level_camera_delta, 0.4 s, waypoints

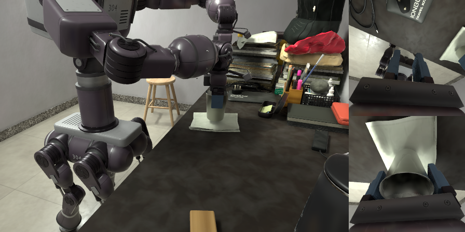R 150 334 886, 0 100 1, -9 1 -100, 79. L 213 235 1155, 0 100 0, -8 0 -100, 28. Camera 1172, 0 41 91, 100 0 0

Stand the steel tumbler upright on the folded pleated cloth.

R500503500500500500494 L500500500500499501500
